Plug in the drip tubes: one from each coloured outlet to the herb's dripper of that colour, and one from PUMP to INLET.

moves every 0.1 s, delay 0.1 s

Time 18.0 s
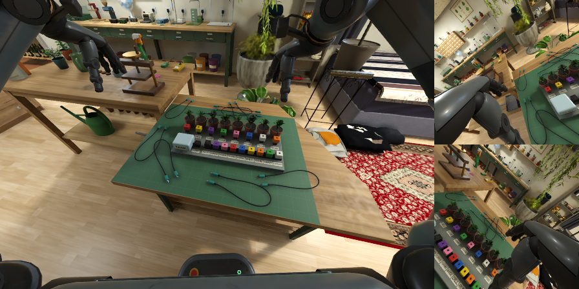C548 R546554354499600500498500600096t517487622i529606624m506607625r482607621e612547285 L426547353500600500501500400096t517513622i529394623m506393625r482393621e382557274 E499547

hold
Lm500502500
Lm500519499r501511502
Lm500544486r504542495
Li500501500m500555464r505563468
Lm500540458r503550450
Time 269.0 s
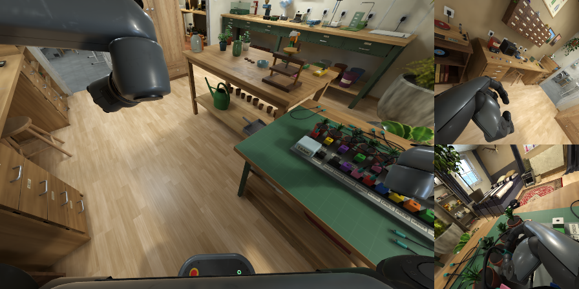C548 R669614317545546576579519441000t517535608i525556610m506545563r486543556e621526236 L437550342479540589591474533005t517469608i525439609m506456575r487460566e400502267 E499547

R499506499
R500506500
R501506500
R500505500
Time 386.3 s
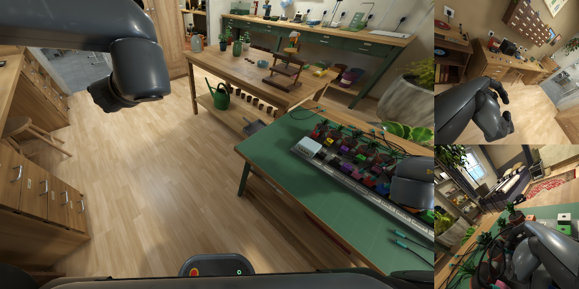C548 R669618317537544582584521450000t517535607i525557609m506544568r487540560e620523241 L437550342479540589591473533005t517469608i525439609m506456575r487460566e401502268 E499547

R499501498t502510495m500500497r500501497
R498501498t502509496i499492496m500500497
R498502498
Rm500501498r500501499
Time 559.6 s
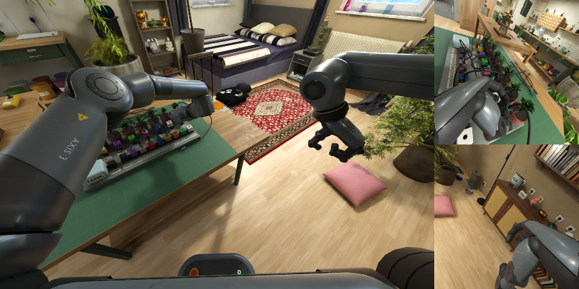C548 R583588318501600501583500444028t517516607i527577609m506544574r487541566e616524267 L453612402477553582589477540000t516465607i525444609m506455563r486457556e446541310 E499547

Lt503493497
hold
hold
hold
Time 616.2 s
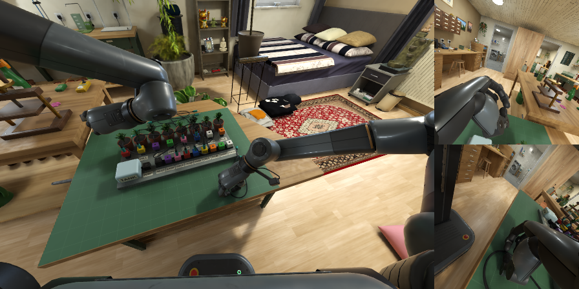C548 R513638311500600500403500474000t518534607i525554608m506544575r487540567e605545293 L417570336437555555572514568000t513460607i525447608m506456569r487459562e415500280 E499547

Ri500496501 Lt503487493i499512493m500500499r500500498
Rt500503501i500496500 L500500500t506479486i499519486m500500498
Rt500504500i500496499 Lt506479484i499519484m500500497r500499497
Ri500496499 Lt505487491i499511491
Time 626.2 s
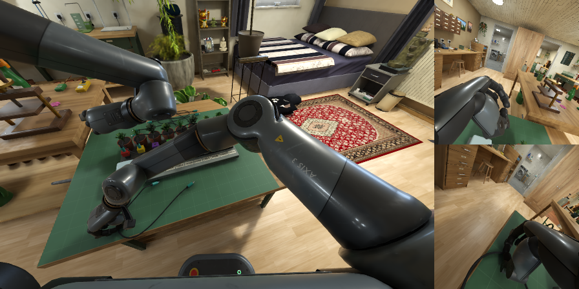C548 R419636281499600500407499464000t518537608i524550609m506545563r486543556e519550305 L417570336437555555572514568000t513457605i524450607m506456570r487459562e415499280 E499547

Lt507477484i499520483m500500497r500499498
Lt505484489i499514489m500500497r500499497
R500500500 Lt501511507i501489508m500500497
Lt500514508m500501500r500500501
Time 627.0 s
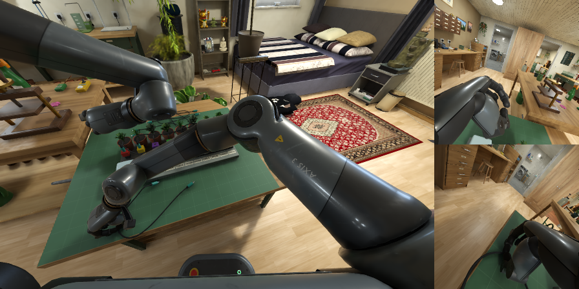C548 R419636281499600500407499464000t518537608i524550609m506545563r486543556e519550305 L417570336438555555572514568000t513460607i525446609m506456571r487459563e415499280 E499547

R501500501 Lt506478485i499520484m500500498r500499498 B500500501
R501500502 L499500499t507475481i499521481m500500497r500500497 B499500502
R501500502500501500500 L498500498t506482487i499515487m500500497r500500497 B499500505
R501499502 L497500497500499500500t500513508i501487510m500500497r500500497 B499500507
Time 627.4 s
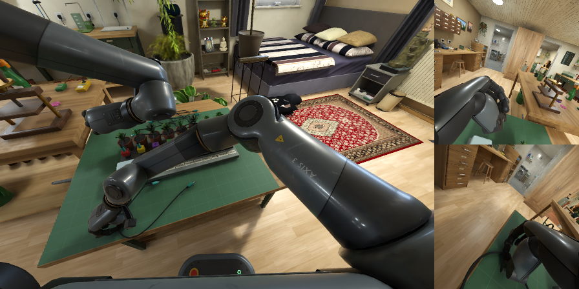C548 R419636281499600500407499465000t518537608i524550609m506545563r486543556e519550305 L416570335438555555572514568000t514447599i524460599m506456568r487459561e414499279 E499547

R501500503 L496500497t500514508m500500501r500499500 B499500509
R502500504500501499500 L496500498500499500500t500513507i501487508m500500504r500500503 B498500510
R503500505 L497499498m500500506r500501505 B498500511
R504500507500502500500 L498499497500499500500t501500500i500500499m500500499r500500499 B498500513
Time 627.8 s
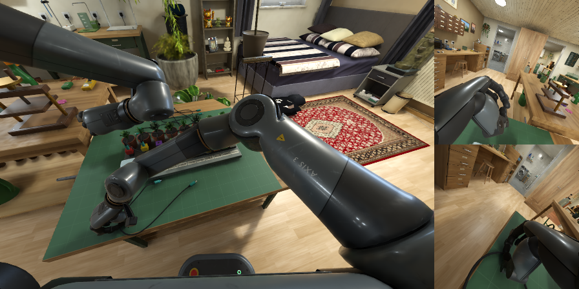C548 R420636283500600500406500466000t518537608i524550609m506545563r486543556e520550305 L415570334437555555571514569000t513460607i525446609m506456571r487459562e413499279 E499547

R505500508 L498500498t503489494i499511493r500499498 B498500514
R506500509500502500500 L498501499t506478485i499520484 B497500515
R506500510501503500500 L498500498t506477483i498520482m500500497r500499497 B497500516
R507500510501503500500 L498499498500499500500t505484489i499514489m500500497 B497500517
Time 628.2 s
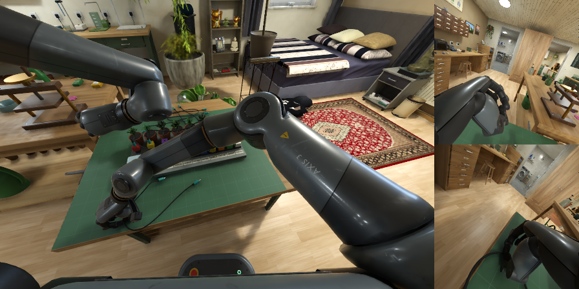C548 R423636287500600501405500469000t518537608i524550609m506545563r486543556e523549306 L414570334436555554571514569000t513448599i524459599m506456567r487458560e413500278 E499547

R507499511500503500500 L498500498t501513508i501487510m500500497 B497500518
R508500513500504500500 L498501499t500514508m500501502r500501502 B496500519
R509500513500504500500 L498500499t500513507m500501505r500501505 B496500521
R509500513500504500500 L498499498500499500500m500500507r500501506 B496500522
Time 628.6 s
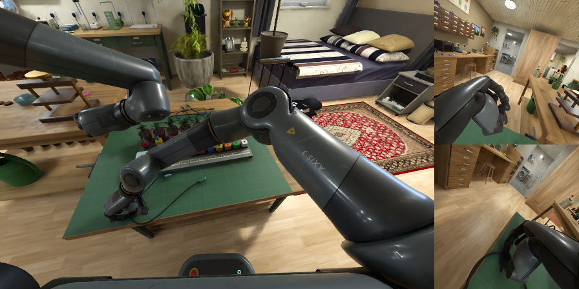C548 R426636292499600501403500474000t518537608i524550609m506545563r486543556e527547308 L413570333436555553570514570000t513457605i524449608m506456568r487459560e412500277 E499547

R510500513500504500500 L498499498t501502501i500498500m500500502r500500502 B496500522
R511500514500504500500 L499500499t502489494i499510493e502497499 B496500522
R512499515500504500500 L500500499t506479486i499519484m500500498r500500498 B496500523
R513500515500504500500 L499500499t507475481i499522480m500500497r500500497 B496500523
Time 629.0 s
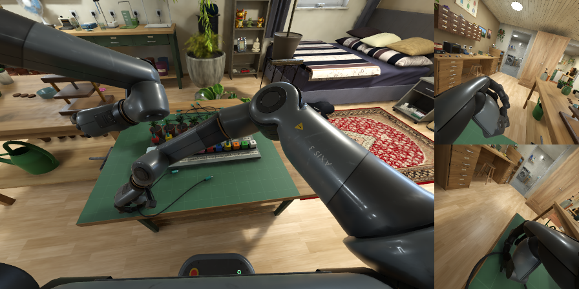C548 R431636299499600501402500480000t518537608i524550609m506545563r486543556e531546310 L412570333436555553570514570000t513454603i524452605m506456570r487459562e412499277 E499547

R513500514500504499500 Lt506483488i499515487m500500497 B496500524
R513500514500505499500 L499500499t500512508i501487510m500500497r500500497 B495500524
R513500515500505500500 Lt500514508m500501500r500500501 B495500525
R514500514500505500500 L500499499i501487508m500501504r500500504 B496500525
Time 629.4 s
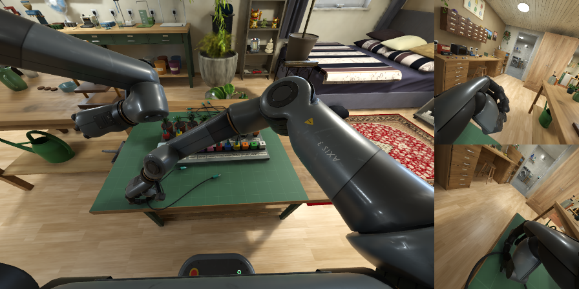C548 R437636305500600501401500487000t518537608i524550609m506545563r486543556e537544311 L412570332436555553570514570000t513452603i524454605m506456567r487459559e412499277 E499547

R515500515500505500500 L500499499m500500506r500501505 B496500525
R515500516500505500500 Lt501500500i500500499m500499498r500499498 B495500524
R516500514500505500500 L500500500t503489494i499511493m500500497r500500497 B495500524
R516499513500505500500 Lt506478486i499520485m500500497 B496500525
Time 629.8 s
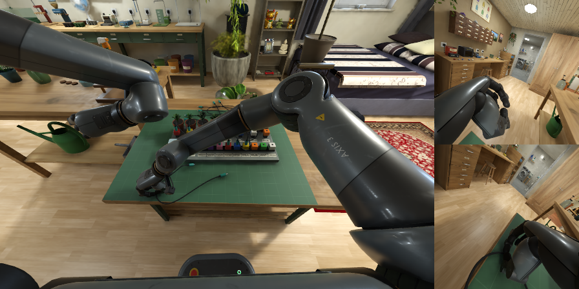C548 R444636312500600501400500495000t518537608i524550609m506545563r486543556e543542312 L412570332435555553570514570000t514457605i524450607m506456568r487459560e412499277 E499547

R515500513500504500500 Lt506477483i498520482m500500497r500499497 B496500525
R515500514500504500500 Lt505484489i499514489r500499497 B495500523
R516500513500505500500e514498501 L501500501t500513508i501487510 B495500522
R517500511500505500500e515498501 Li501486510m500501502r500501503 B496500522
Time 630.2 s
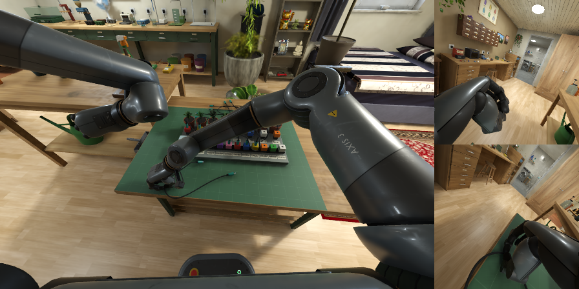C548 R451636317500600501400500502000t518537608i524550609m506545563r486543556e549541313 L412570332436555553570514570000t513448600i524458602m506456566r487458557e412499277 E499547

R516500510500505500500e512496500 Lt500513507i501487508m500501505r500501506 B496500522
R515500511500504499500e513497500 L501500501m500500507r500501506 B496500521
R515500511500504499500e513498500 L502500501t501502500i500499500m500500502r500500502 B497500520
R515500510500504500500e511495499 L502500501t503489494i499510493 B497500519
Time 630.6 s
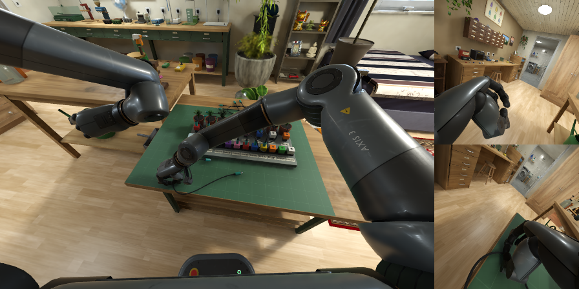C548 R458637322500600501400500509000t518537608i524550609m506545563r486543556e555540313 L412570333436555553570514570000t513460607i525446609m506456571r487459563e413499278 E499547

R515500509500504500500e511496499 L502500502t506479486i499520484m500500497r500500498 B497500517
R514499508500504500500e511496499 L503500502500501500500t507475481i499522480m500500497r500500497 B497500516
R513500507500504500500 Lt506482488i499516487m500500497 B497500515
R513501507500503500500 L502500501t500512508i501487510m500500497r500500497 B497500514
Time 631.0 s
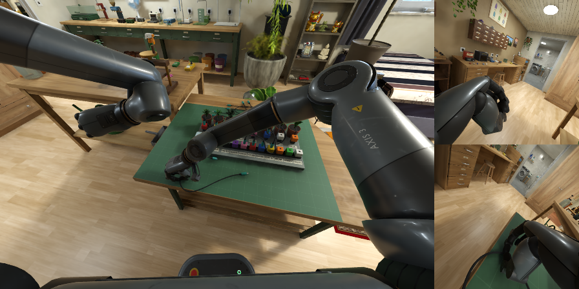C548 R464637326500600501401500515000t518537608i524550609m506545563r486543556e559538312 L413571333436555553570514570000t513447599i523461598m506456568r487459560e413499278 E499547

R511500506500503500500 L502499502t500514508i501485511m500500501r500500501 B497500513
R511500505500503500500 L502500502500501500500m500500504r500500503 B498500512
R510500504500503500500 L502500501m500500506r500500505 B498500510
R509500504 L503500502t501500500i500501499m500500498r500499498 B499500508
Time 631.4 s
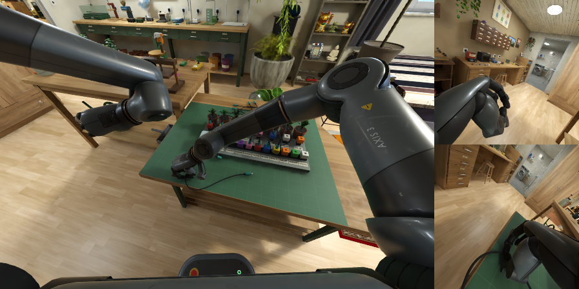C548 R469637328500600501402500519000t518537608i524550609m506545563r486543556e563537312 L414571334437555554571514569000t513460607i525447609m506456571r487459563e414499278 E499547

R508499504500502500500 L504500502500501500500t502489494i499511493m500500497r500499498 B499500506
R507500503 L504500502t505479486i498520484r500500497 B499500505
R506500502500501500500 L503500502t507477483i499520482m500500497r500499497 B499500504
R504500501500501500500 L502499501t505485490i499513489
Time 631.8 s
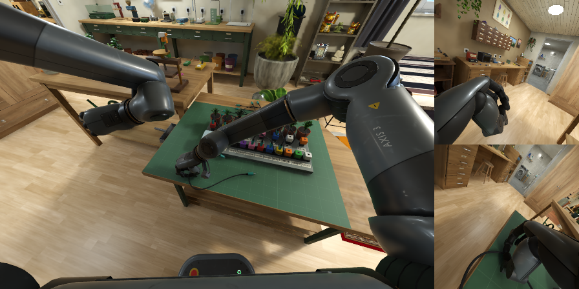C548 R472637329500600501402499522000t518537608i524550609m506545563r486543556e565537311 L416571335437555555572514568000t513448599i524460599m506456567r487458559e415499279 E499547

R503500501 L502500502500501500500t501513508i501486510r500500499
R503500501500501499500 L503500502t500514508m500501503r500501503
L503500502t500513507m500501506r500502506
Lm500500507r500501506
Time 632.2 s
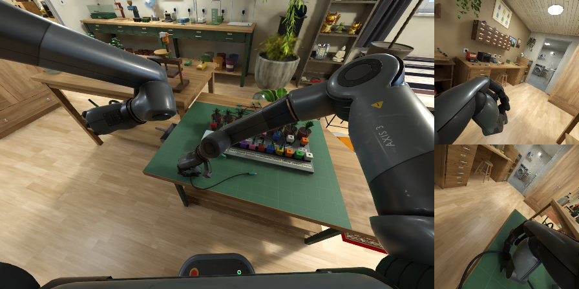C548 R473637330500600501403500523000t518537608i524550609m506545563r486543556e565536311 L417571336437555555572514568000t513457605i524449608m506457569r487459561e415499280 E499547

Lt501502501i500499500m500500501r500500501
Lt503488493i499511492
Lt506478485i499520483m500500497r500500497
Lt507476482i499521481m500500497r500500497
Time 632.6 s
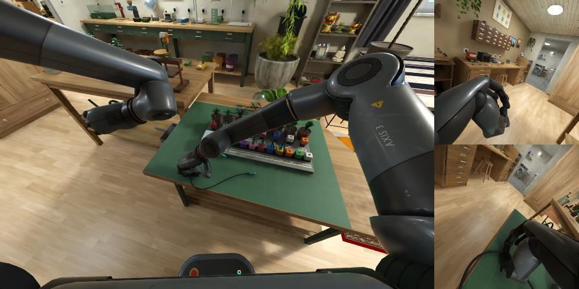C548 R473637330500600501403500523000t518537608i524550609m506545563r486543556e565535311 L417571336437555555572514568000t513454603i524453604m506456570r487459562e416499280 E499547

Lt506483489i499514488m500500497
Lt500513508i501487510m500500497r500499497
Li501485510m500500501r500500501
Li501487508m500500504r500501504
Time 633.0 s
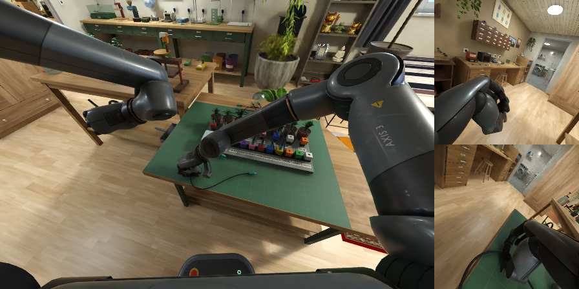C548 R473637330500600501403500523000t518537608i524550609m506545563r486543556e565535311 L417571336437555555572514568000t513452603i524454605m506456567r487459559e416499280 E499547

R500500500500501500500 Lt501503501i500497501m500500505
R500500500500506500500 Lt501500500i500501500m500500497r500499498
R500500500500511500500 Lt503489493i499511493m500500497r500499498
R501500501500516499500 Lt505481487i499517486m500500497r500499498
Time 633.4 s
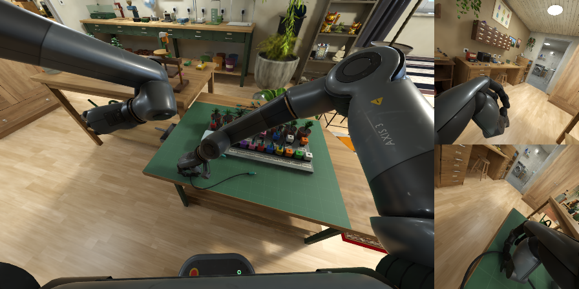C548 R473637330500600501405500531000t518537608i524550609m506545563r486543556e560530310 L417571336437555555572514568000t513457605i524450607m506456568r487459560e415499280 E499547

R502500502500519499500e460463487 Lt506479484i499519483m500500497r500499497
R502500503500520500500 Lt505486491i499512490
R504501505501520499500 Lt500514508i501486510m500500498
R503500504500520499500 Lm500501503r500501503
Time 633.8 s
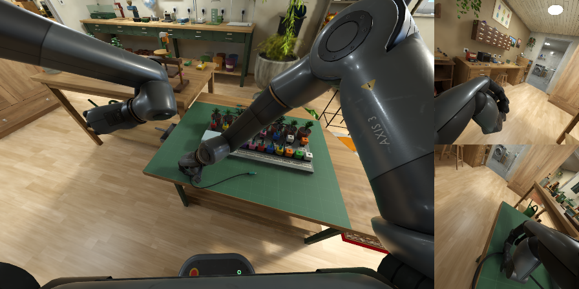C548 R474636331501600500417500556000t518537608i524550609m506545563r486543556e544517304 L417571336437555555572514568000t513449600i524458601m506456565r487458558e416499280 E499547

R502500503500519500500e474486487 Lt500513507i501487508m500501506r500502506
R501500502501517500500e481492491 Lt501504502i500496501m500500505r500501504
R502501501501515499500 Lt502495498i500505497m500499500r500499500
R501500501500511500500e489496494 Lt504483490i499516489r500499498
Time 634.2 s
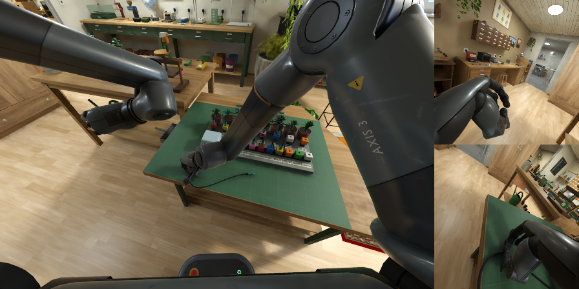C548 R474636332501600501435500576000t518537608i524550609m506545563r486543556e534512299 L417571336437555555572514568000t513458606i524449607m506456570r487459562e416499280 E499547

R500500500500507500500 Lt506477483i498521482m500500497r500499497
R500500500500504500500 Lt506482487i499516486m500500497
Lt501512507i501488508m500500497r500499497
Lt500514508m500501500r500501501
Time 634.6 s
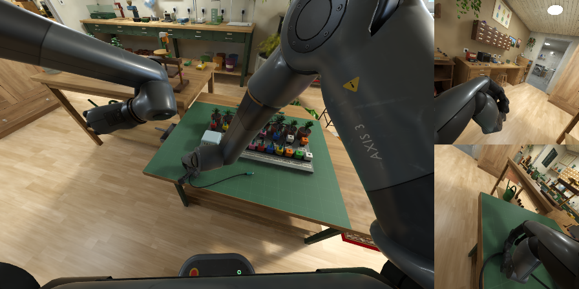C548 R475636332501600500441500580000t518537608i524550609m506545563r486543556e533511298 L417571336437555555572514568000t513448600i524458601m506455566r487458559e416499280 E499547

Lt500513507m500501504r500502504
Lt500508503i500492503m500501506r500502506
Lt501501500i500500499m500499499r500499499
Lt503487492i499512491m500499498r500499498
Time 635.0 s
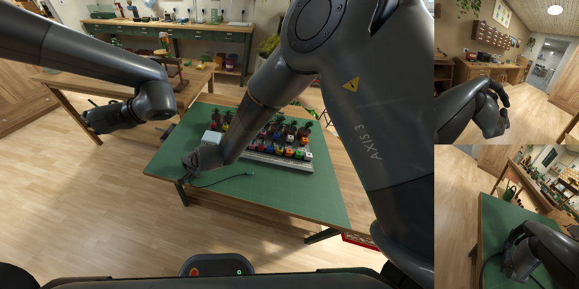C548 R475636332501600500440500580000t518537608i524550609m506545563r486543556e533511298 L417571336437555555572514568000t513460606i525447608m506456570r487459562e416499280 E499547

Lt506477485i498521484m500500497
Lt507477483i499520482m500500498r500499498
Lt505486490i499512490m500500497r500499497
Lt500514508i501486510m500500499r500500498
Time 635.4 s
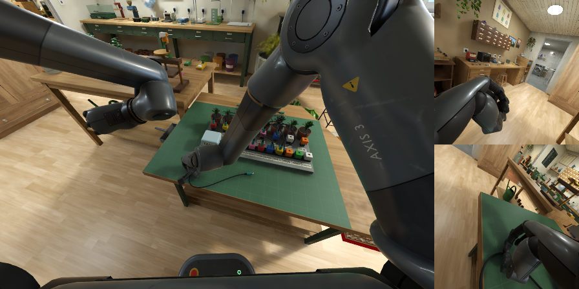C548 R475636332501600500440500580000t518537608i524550609m506545563r486543556e533511298 L417571336437555555572514568000t513447599i524460598m506455566r487458559e416499280 E499547

Li501485511m500501503r500501503
Lm500501506r500502506
Lt501502501i500498500m500500504r500501504
Lt501501500i500500499m500500497r500499497
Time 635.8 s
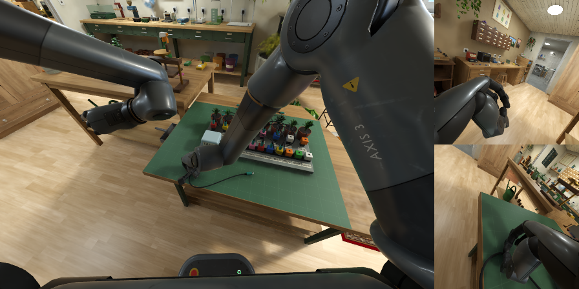C548 R475636332501600500440500580000t518537608i524550609m506545563r486543556e533511298 L417571336437555555572514568000t513459606i524448608m506456570r487460563e416499280 E499547

Lt503488493i499511492m500500497r500500497
Lt504487492i499512491m500500497r500500497
Lt504485491i499513490m500500497r500499497
Lt503492496i499507496r500499497
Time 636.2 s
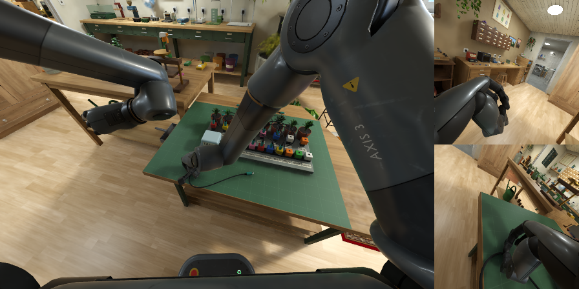C548 R475636332501600500440500580000t518537608i524550609m506545563r486543556e533511298 L417571336437555555572514568000t513452602i524455603m506456566r487459558e416499280 E499547

Lt502500500i500500501m500500497
Lt500512506i501489507m500499498r500499499
Lm500500503r500500503
Lt501507504i501493504m500500505r500501504
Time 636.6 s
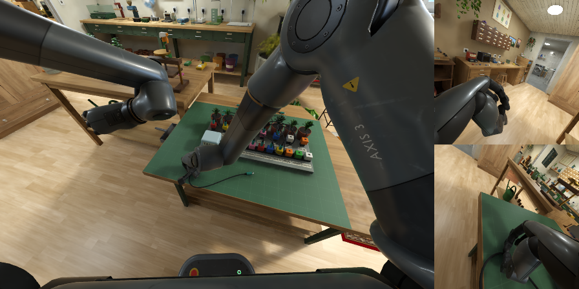C548 R475636332501600500440500580000t518537608i524550609m506545563r486543556e533511298 L417571336437555555572514568000t512458605i524448607m506456564r486458557e416499280 E499547

Lt501502501i500499500r500501504
Lt503488493i499512492m500500503
Lt506478485i499520484m500500501
Lt507476482i499521481m500500498r500499498
